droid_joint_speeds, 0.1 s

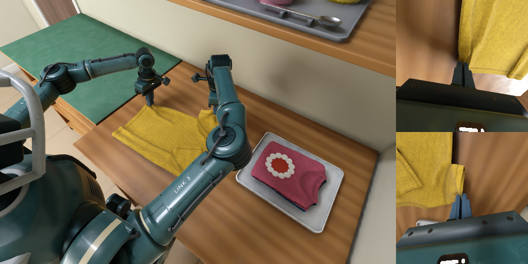R joints 108 22 -111 59 -69 87 -74, 597 -179 894, 1 -1 -100, 96 29 1, 3. L joints 91 18 -91 61 97 -97 -51, 553 122 832, -15 1 -99, -99 6 16, 2. Torso joints 253. Base. Camera 94 -387 1492, 51 30 -81, 49 -87 -1

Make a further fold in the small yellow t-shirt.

[0.12, 0.27, 0.01, 0.53, -0.04, -0.17, 0.44, 0.99, 0.00, 0.10, 0.00, 0.25, -0.10, 0.12, 0.14, 0.98, 0.000, 0.000, 0.000, 0.00]
